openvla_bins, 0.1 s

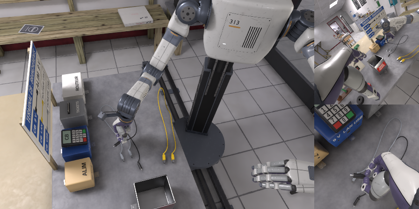R -155 165 982, 7 95 30, -48 -23 84, 0, tips 16 35 106, 20 49 107, 7 45 63, -10 42 56, -22 41 51. L 324 200 629, -35 45 82, 91 36 20, 96, tips 15 12 123, 21 -106 124, 4 -106 125, -13 -107 122, -28 -104 102. Base. Camera 1774, 6 -63 -77

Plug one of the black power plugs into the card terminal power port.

122 130 132 123 148 139 2 128 128 128 128 128 128 128 128 128 128 128 128 128 128 128 128 128 128 128 128 128 255 128 128 128 128 128 128 128 128 128 128 128 128 128 128 128 128 128 128
